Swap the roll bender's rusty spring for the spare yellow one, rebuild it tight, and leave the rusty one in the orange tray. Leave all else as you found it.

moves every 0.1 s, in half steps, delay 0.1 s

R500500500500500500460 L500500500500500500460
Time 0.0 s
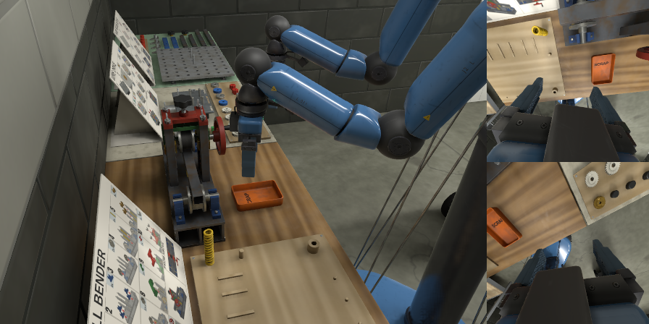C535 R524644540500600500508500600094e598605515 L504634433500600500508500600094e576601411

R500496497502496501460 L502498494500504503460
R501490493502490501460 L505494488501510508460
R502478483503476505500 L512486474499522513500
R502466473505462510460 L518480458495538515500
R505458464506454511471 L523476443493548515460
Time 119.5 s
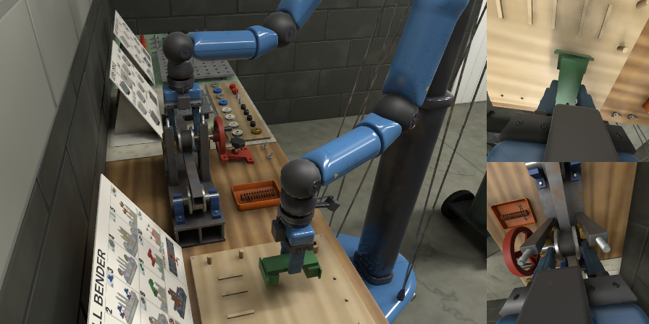C535 R460638479500600500403500475053e525582526 L527671392500600501475500597040e587606445

R504412522 L482380527500500500500
R506436548500500500500 L473380535
R509466582496500505500 L457390547496500505500
R512492608494500510500 L440404560495500509500
R528510617494500513500 L430420572494500513500
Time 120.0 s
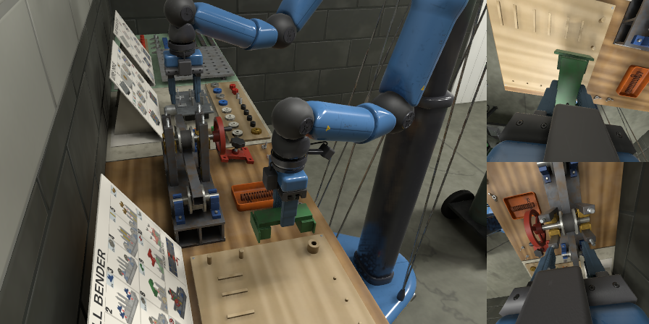C535 R461619488498600499403497475053e526586531 L520643400499600499475500597040e584605445

R546516614495500515509 L422432578494500516500
R568524596498500511500 L418442580498502514500
R585534576501500508500 L415446580499502513500
R595538564503500505500 L413448578501500511500
R596542560503500503500 L413448578502500510500
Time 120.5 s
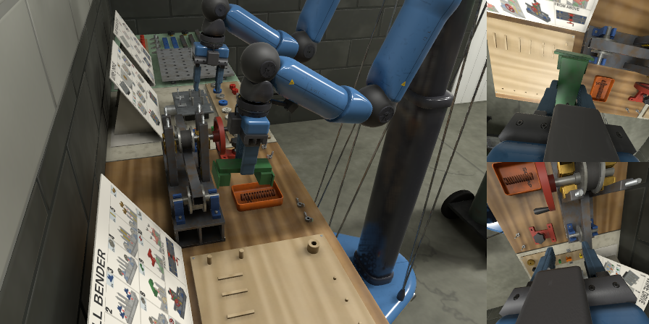C535 R475625516486599494404485476060e548603550 L498626421488599496475501597040e573603448

R586556556500500506500 L415446580503500508500
R576574550499500510500 L415446583
R556592536498500509500 L418448585503502503500
R534606522498500506500 L421452591504502501500
R515610510 L436466601504500495500
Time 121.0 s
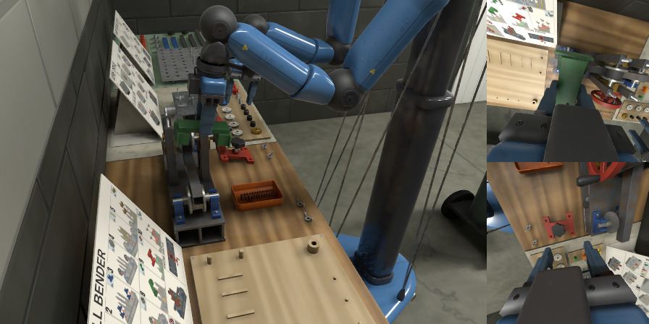C535 R496643529479598495405479476062e578608564 L474614443483599498475498597040e554594453

R506602502 L451480611505500491500
R503574500 L464488615503500487500
R503546500 L471494607502502483500
R502520501 L484508576500502484500
L493522542498500487500
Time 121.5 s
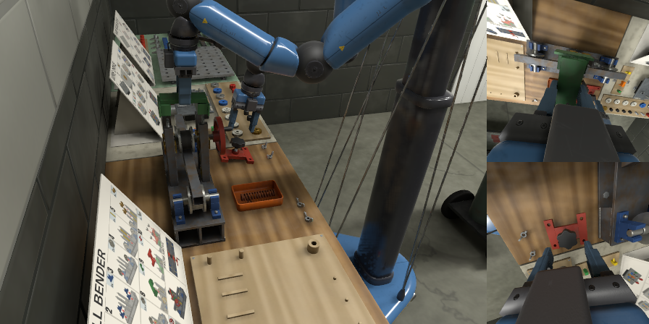C535 R498667530479597494406478476062e584608567 L461611473495600501475498597040e539582465

L499528513
R504498498 L502524501501500498500
L503512497
hold
hold
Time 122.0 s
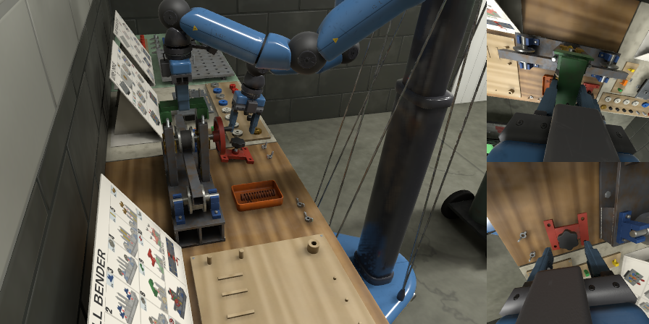C535 R498668530478597494406478476062e584608567 L460620478501600501475500597040e537579468

L503490503
hold
hold
hold
hold
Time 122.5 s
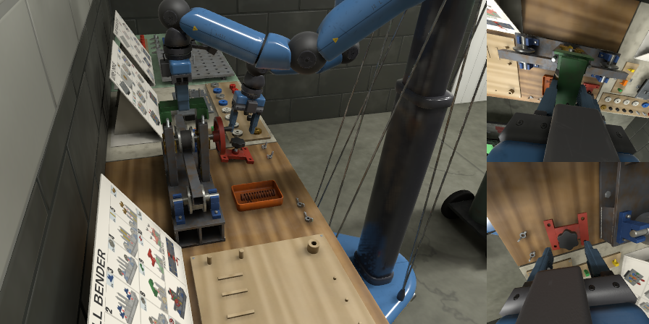C535 R498668530478597494406478476062e584608567 L460619478501600501475500597040e537579468

hold
hold
R503498500 L504490501
hold
hold
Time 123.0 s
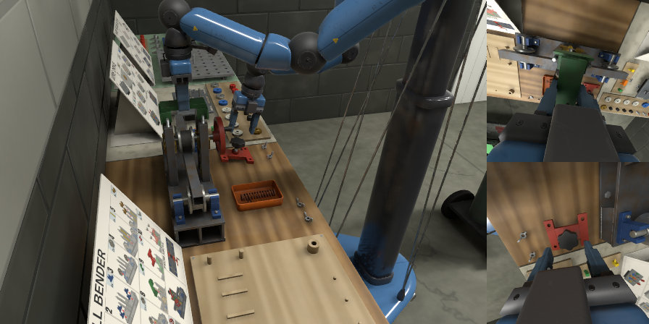C535 R498668530478597494406478476062e584608567 L460619478501600501475500597040e537580468

hold
L503492500
L504498501
L503502503
R503498500 L503502503
L503500503
L504502501
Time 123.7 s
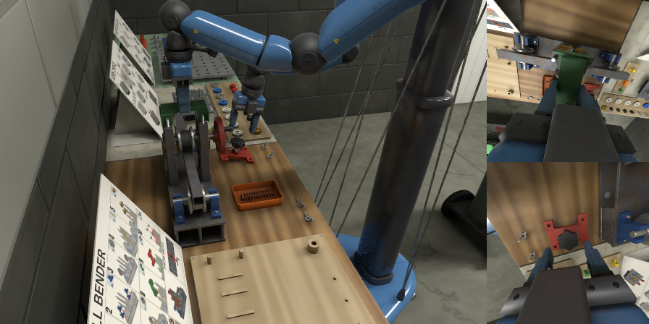C535 R498668530478597494406478476062e584608567 L460621478501600501475500597040e537580468

L504502501
L504498501500500500500
hold
hold
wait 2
R500508500 L504500501
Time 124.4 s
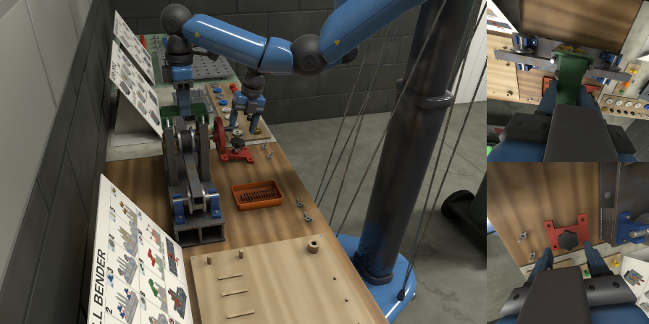C535 R498668530478597494406478476062e584608567 L460624478500600500475500597040e538581468

R497520500 L504512501
R496528499502500501500 L503528500
R494532498 L504534501
R494534498 L504528501
R493534499 L504518501
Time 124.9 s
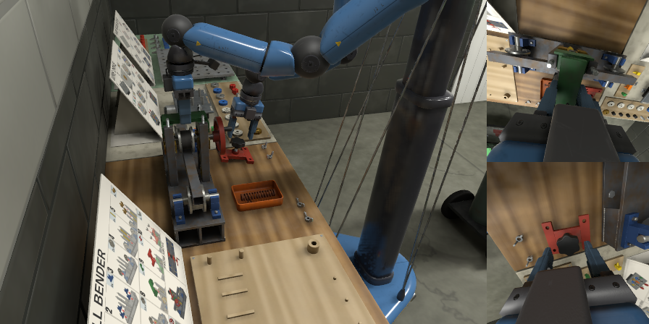C535 R497674529478597495406478476062e582608566 L460631478500600500475500597040e539582468

R496528499 L504508501
R500520500 L504500501
R500510500 L504496501
hold
hold
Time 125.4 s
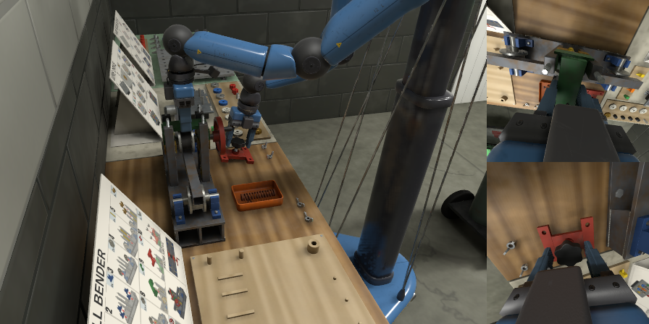C535 R495681529478597495406478476062e580608565 L460635478500600500475500597040e540582468

R504498501500500500460 L504498501500500500516
R504498501500500500460
R502498501500500500460
hold
R500498500500500500460 L500502500
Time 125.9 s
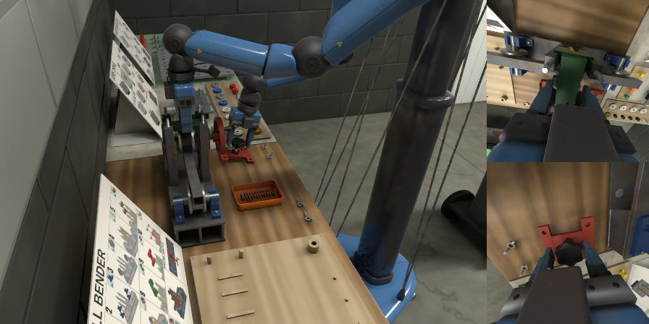C535 R495681529478597495406477476051e580608565 L461635479500600500475500597056e539582468

R500500500500500500490
R500496500500500500490
R502482501500500500490
R503466500
R498454499500500503500
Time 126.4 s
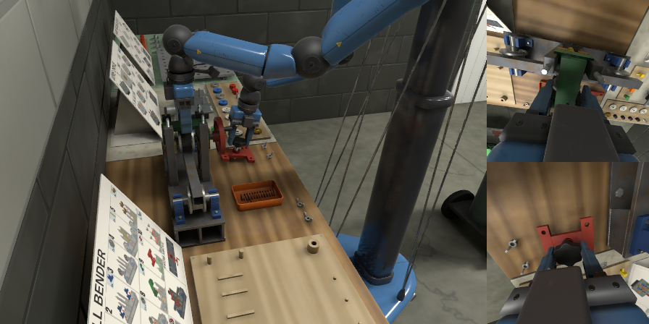C535 R495679530479598495405478476049e580608565 L460635479500600500475500597056e539582468

R498452499
R501466498
R501486498
hold
hold
